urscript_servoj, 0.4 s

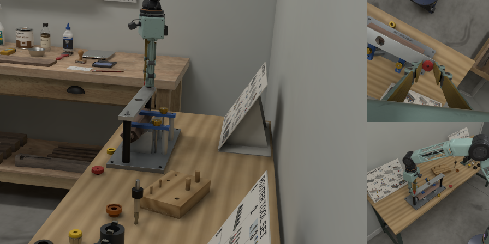R joints -7 32 84 0 64 -169, 851 105 1063, 0 0 -100, 7 100 0, 40. Torso joints 13. Camera 386 -1909 1558, 28 91 -30, 96 -27 6
servoj([-0.1275, 0.5634, 1.4611, 0.0002, 1.1160, -2.9451])
rq_move(198)
set_torso([0.013])

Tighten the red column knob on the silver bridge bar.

servoj([-0.1275, 0.5634, 1.4611, 0.0000, 1.1161, -2.8509])
rq_move(255)
